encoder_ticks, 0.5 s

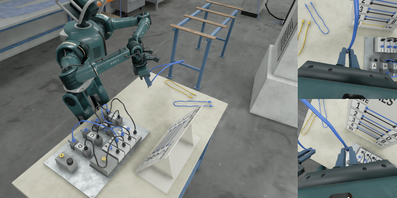R joints 120 60 -97 99 101 -86 20, 500 -290 356, 34 14 -93, 34 -94 -1, 12. L joints 105 8 -94 101 75 -73 68, 457 -97 262, 46 -25 -85, -48 -88 -1, 11. Torso joints 450. Base. Camera 644 -1180 1038, -11 74 -66, 98 21 6
3415,2736,944,3177,3198,1071,2275,12,3244,2144,984,3196,2902,1221,2823,11,450,0,0,2048

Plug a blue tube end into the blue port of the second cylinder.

3322,2905,983,3169,3246,1312,1929,0,3360,2050,1010,3203,2905,1045,3145,0,451,0,0,2048
